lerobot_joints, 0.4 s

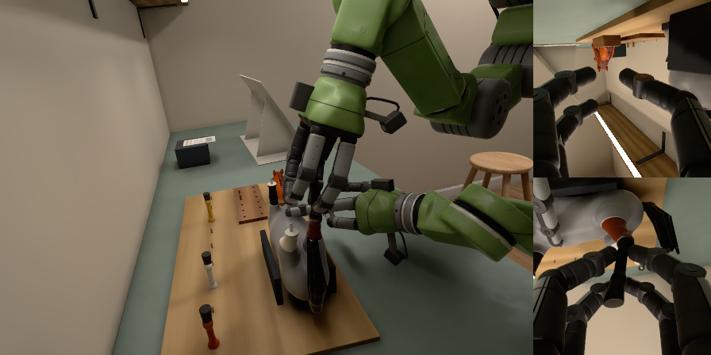R joints -16 4 61 68 118 141 60, 594 -79 175, 41 -1 -91, 20 98 8, 8, tips 18 -11 145, 18 13 147, -18 6 146, -18 -6 146. L joints -29 6 -3 100 73 -56 -138, 492 -208 79, 35 -91 -22, 94 34 8, 21, tips 18 4 145, 18 -33 147, -18 -33 146, -18 106 126. Torso joints 665. Base. Camera 733 260 359, -24 -89 -38, -94 31 -12
{"right_j1.pos": -16.3, "right_j2.pos": 4.2, "right_j3.pos": 60.8, "right_j4.pos": 67.5, "right_j5.pos": 117.8, "right_j6.pos": 140.9, "right_j7.pos": 60.1, "right_grip.pos": 7, "right_thumb_x.pos": 18.1, "right_thumb_y.pos": -11.0, "right_thumb_z.pos": 145.5, "right_index_x.pos": 18.4, "right_index_y.pos": 13.3, "right_index_z.pos": 146.8, "right_middle_x.pos": -18.4, "right_middle_y.pos": 5.9, "right_middle_z.pos": 145.6, "right_ring_x.pos": -18.4, "right_ring_y.pos": -6.0, "right_ring_z.pos": 145.6, "left_j1.pos": -28.7, "left_j2.pos": 6.5, "left_j3.pos": -3.5, "left_j4.pos": 100.4, "left_j5.pos": 73.3, "left_j6.pos": -55.5, "left_j7.pos": -138.2, "left_grip.pos": 17, "left_thumb_x.pos": 18.4, "left_thumb_y.pos": 4.3, "left_thumb_z.pos": 145.1, "left_index_x.pos": 18.4, "left_index_y.pos": -32.9, "left_index_z.pos": 146.8, "left_middle_x.pos": -18.4, "left_middle_y.pos": -32.8, "left_middle_z.pos": 146.5, "left_ring_x.pos": -18.4, "left_ring_y.pos": 106.3, "left_ring_z.pos": 125.5, "t1.pos": 664.6, "forward.pos": 0.0, "left.pos": 0.0, "turn_left.pos": 0.0}

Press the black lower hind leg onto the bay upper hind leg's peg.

{"right_j1.pos": -16.3, "right_j2.pos": 4.4, "right_j3.pos": 60.8, "right_j4.pos": 67.1, "right_j5.pos": 117.9, "right_j6.pos": 141.0, "right_j7.pos": 59.7, "right_grip.pos": 14, "right_thumb_x.pos": 18.1, "right_thumb_y.pos": -18.0, "right_thumb_z.pos": 145.3, "right_index_x.pos": 18.4, "right_index_y.pos": 19.5, "right_index_z.pos": 145.7, "right_middle_x.pos": -18.4, "right_middle_y.pos": 14.2, "right_middle_z.pos": 145.4, "right_ring_x.pos": -18.4, "right_ring_y.pos": -14.2, "right_ring_z.pos": 145.5, "left_j1.pos": -28.3, "left_j2.pos": 6.8, "left_j3.pos": -4.1, "left_j4.pos": 98.9, "left_j5.pos": 75.1, "left_j6.pos": -56.0, "left_j7.pos": -136.0, "left_grip.pos": 17, "left_thumb_x.pos": 18.4, "left_thumb_y.pos": 4.8, "left_thumb_z.pos": 145.3, "left_index_x.pos": 18.4, "left_index_y.pos": -33.0, "left_index_z.pos": 146.7, "left_middle_x.pos": -18.4, "left_middle_y.pos": -33.1, "left_middle_z.pos": 146.7, "left_ring_x.pos": -18.4, "left_ring_y.pos": 106.1, "left_ring_z.pos": 125.7, "t1.pos": 663.9, "forward.pos": 0.1, "left.pos": -0.1, "turn_left.pos": 0.0}
